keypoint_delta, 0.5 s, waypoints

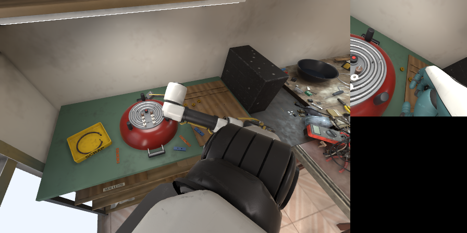R -6 557 509, 3 100 1, 1 -1 100, 17, tips 17 24 107, 17 69 107, 6 44 74, -10 40 66, -21 39 60. Base. Head -51 51. Camera 732, 0 78 63, 100 0 0

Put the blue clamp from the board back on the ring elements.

R543517492496500505524498499t500500500i500499500m500500500r501500500l500500500 B500500500
